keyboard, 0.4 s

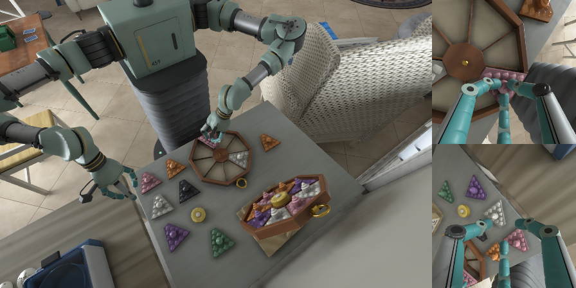R -314 629 201, 28 93 -25, -69 38 62, 46, tips 0 -31 146, 26 15 146, -27 16 147. L -44 699 465, -34 94 -5, -93 -35 -13, 15, tips 0 15 145, 13 -7 146, -15 -9 145. Base. Camera 763, -3 85 52, 100 3 0

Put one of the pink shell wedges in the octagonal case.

L> f9 q1 l1 x15
